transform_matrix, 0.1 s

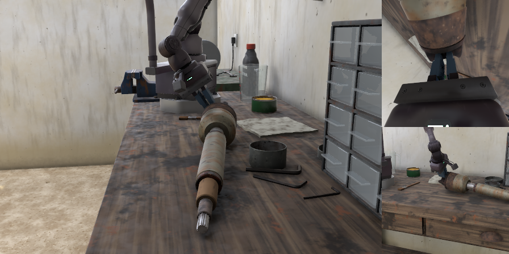R 230 -358 977, 48 26 -84, -80 -25 -54, 9. Camera 626 -1290 1169, -42 87 -25, 90 43 -2
matrix: 0.350 -0.804 0.481 0.230 -0.933 -0.251 0.259 -0.358 -0.088 -0.540 -0.837 0.977; gripper: 0.009

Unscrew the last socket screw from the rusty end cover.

matrix: 0.355 -0.914 0.198 0.233 -0.930 -0.325 0.171 -0.357 -0.092 -0.245 -0.965 0.977; gripper: 0.000
